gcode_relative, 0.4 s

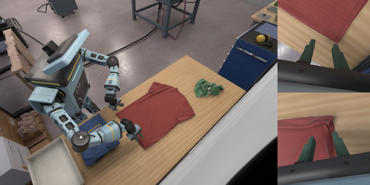R 579 -336 108, 44 -16 -89, -65 -74 -19, 40. L 367 -62 107, 12 19 -97, -52 -82 -23, 40. Base. Camera 624 -712 1207, -6 60 -80, 100 6 -3

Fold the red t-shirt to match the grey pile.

T1 G91 G1 X-21.7 Y16.3 Z49.0 A1.8 B12.5 C3.5 S40.2
T2 G91 G1 X20.9 Y11.8 Z48.1 A-6.9 B5.2 C-0.4 S39.7
